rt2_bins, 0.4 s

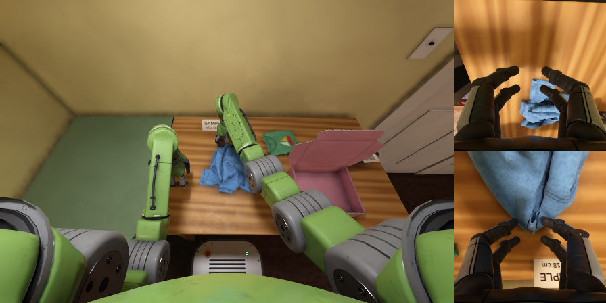R 608 -1 45, 0 0 -100, 0 100 0, 36, tips 18 -26 146, 18 26 146, -18 26 147, -18 -26 147. L 393 183 105, -1 0 -100, 100 0 -1, 35, tips 18 26 146, 18 -26 147, -18 -26 146, -18 26 147. Base. Head 0 57. Camera 104 1 751, 54 0 -84, 0 -100 0

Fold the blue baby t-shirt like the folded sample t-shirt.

0 121 124 160 128 127 142 181 128 128 128 128 128 128 128 128 128 128 128 128 128 128 128 128 128 128 184 128 128 128 128 128 128 128 128 128 128 128 128 128 128 128 128 128
